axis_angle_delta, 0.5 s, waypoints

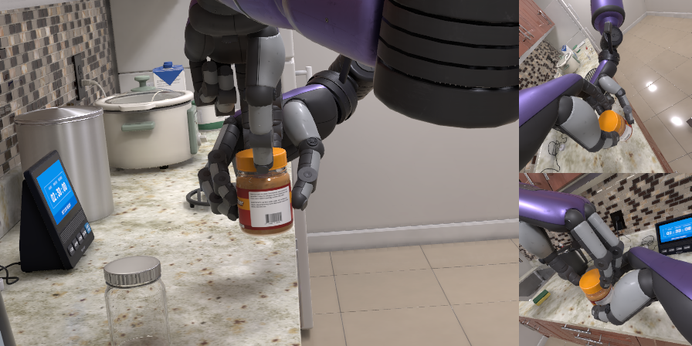R 724 -179 163, 4 83 -55, 100 -5 0, 68, tips 26 34 218, 41 128 219, 10 129 219, -18 75 98, -39 74 89. L 721 -169 236, 1 0 -100, -2 100 0, 64, tips 27 -35 218, 41 -124 219, 11 -126 219, -18 -75 98, -39 -73 89. Camera 677 1038 476, 4 -97 -22, -100 -2 -8

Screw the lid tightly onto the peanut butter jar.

right position: 0.1 -0.1 0.1; rotation: 0.23 -0.07 0.97 2.3; gripper: 5.4; thumb: 0.5 2.8 -0.6; index: -0.1 -1.4 -0.3; middle: 0.0 -1.3 -0.3; ring: -0.1 0.0 0.0; little: 0.1 0.0 0.0
left position: 0.0 -0.1 -0.1; rotation: -0.01 0.02 -1.00 26.5; gripper: 4.9; thumb: 0.2 -2.7 -0.5; index: -0.1 1.2 -0.2; middle: 0.0 1.4 -0.4; ring: 0.0 -0.1 -0.1; little: 0.1 0.1 0.1
